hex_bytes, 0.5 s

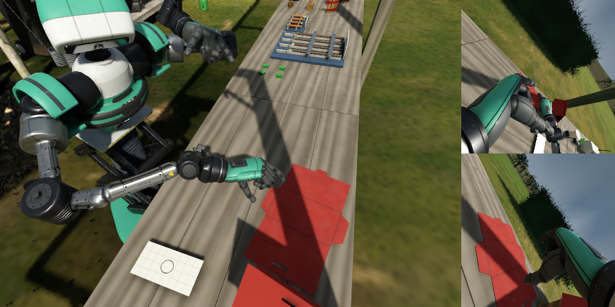R 78 571 397, 56 80 -21, 82 -49 31, 57, tips 15 -2 124, 15 96 126, 6 43 74, -10 40 66, -21 39 60. L -64 321 643, 13 17 -98, -94 -29 -17, 72, tips 15 12 123, 16 -105 124, 6 -44 74, -10 -41 66, -22 -39 60. Base. Camera 1537, -3 74 68, 100 3 0

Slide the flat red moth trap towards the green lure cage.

9948EFC03A3C78B40A68880080080080080080080080080080080080080080080080080080080080080040F800800800800800800800800800800800800800800800800800800
